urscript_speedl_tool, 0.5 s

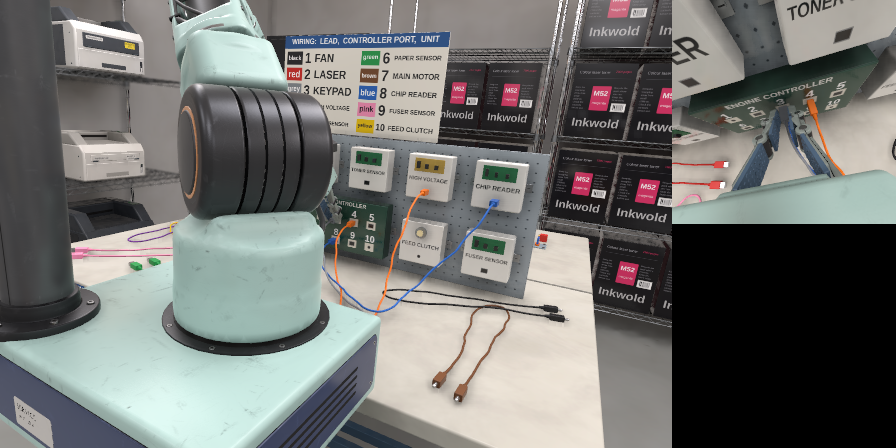R 5 240 1049, 35 70 62, 87 0 -49, 16. Base. Camera 369, 2 24 97, 100 -7 0

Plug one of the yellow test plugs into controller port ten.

speedl(in_tool([0.000, 0.000, 0.000, 0.00, 0.00, 0.00]), a=5)
rq_move(199)
set_base([0.000, 0.000, 0.000])
